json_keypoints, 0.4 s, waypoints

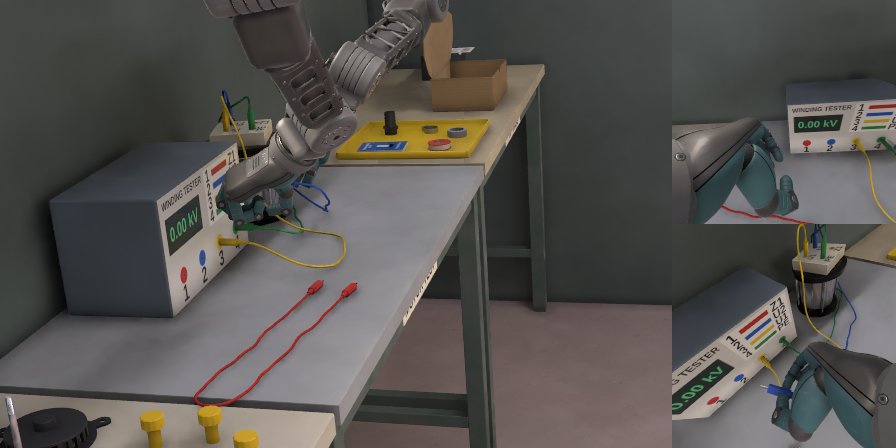R 164 -5 922, 26 67 -70, 53 -70 -48, 2, tips 19 34 106, 19 57 108, 6 45 63, -10 43 56. L 132 201 944, 14 -45 -88, -96 -29 -1, 12, tips 18 -27 107, 17 -66 108, 7 -44 74, -10 -40 66. Base. Camera -440 1615 1422, 29 -90 -31, -96 -28 -9
{"right": {"points": [133.2, -85.5, 1005.5, 158.4, 2.6, 927.3, 169.9, -12.6, 916.9], "thumb": [19.1, 34.2, 106.5], "index": [19.0, 57.1, 107.5], "middle": [6.1, 44.8, 62.9], "ring": [-9.9, 42.9, 55.7]}, "left": {"points": [114.7, 255.9, 1049.7, 116.5, 196.7, 944.1, 147.5, 206.0, 944.3], "thumb": [17.6, -27.5, 106.6], "index": [17.4, -66.0, 107.6], "middle": [6.6, -43.9, 74.3], "ring": [-9.9, -39.8, 66.4]}, "base": [0.0, 0.0, 0.000]}

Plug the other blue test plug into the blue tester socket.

{"right": {"points": [150.0, -41.3, 956.8, 192.6, 40.8, 879.7, 197.9, 25.0, 868.5], "thumb": [19.7, 43.6, 102.5], "index": [20.0, 48.2, 102.5], "middle": [6.1, 44.3, 63.7], "ring": [-9.8, 41.3, 57.1]}, "left": {"points": [114.6, 256.0, 1049.6, 116.4, 196.8, 944.0, 147.3, 206.1, 944.2], "thumb": [17.6, -27.6, 106.6], "index": [17.2, -65.7, 107.4], "middle": [6.6, -43.9, 74.4], "ring": [-10.0, -39.8, 66.5]}, "base": [0.0, -1.1, 0.000]}
